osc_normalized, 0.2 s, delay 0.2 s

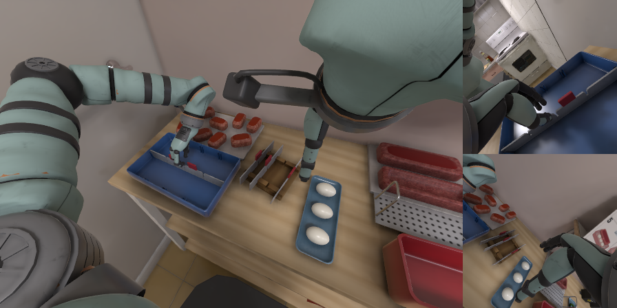R 342 23 302, 0 0 -100, 100 0 0, 81, tips 13 -10 103, 18 89 104, 3 90 105. L 392 356 74, -2 13 -99, 100 2 -2, 16, tips 13 -25 104, 18 -54 106, 4 -53 105. Base. Head 26 41. Camera 138 39 491, 59 33 -74, 43 -90 -6

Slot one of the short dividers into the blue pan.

[0.004, -0.002, -0.001, 0.000, 0.000, 0.000, -1.00, 0.000, 0.000, 0.000, 0.000, 0.000, 0.000, 0.000, 0.000, 0.000, 0.095, -0.310, 0.034, 0.016, -0.004, 0.318, 0.60, 0.000, 0.000, 0.000, 0.000, 0.000, 0.000, 0.000, 0.000, 0.000, 0.000, 0.000, 0.000, 0.000, 0.000]
